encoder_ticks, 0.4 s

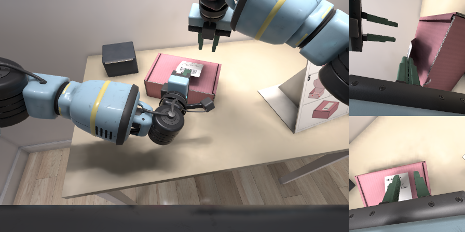R joints 114 14 -74 66 64 -94 64, 673 -104 958, 29 -8 -95, -26 -96 0, 30. L joints 110 15 -111 107 -11 -78 18, 587 -38 918, 95 -28 -14, -14 4 -99, 0. Torso joints 385. Base. Head 0 56. Camera 194 0 1275, 56 0 -83, 0 -100 0
3349,2202,1203,2798,2774,975,2774,30,3299,2215,789,3262,1924,1165,2254,0,385,0,0,2048,2047,2684

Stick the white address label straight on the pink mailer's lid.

3318,2122,1184,2695,2740,1033,2765,30,3284,2213,783,3252,1909,1168,2261,0,385,0,0,2048,2049,2685
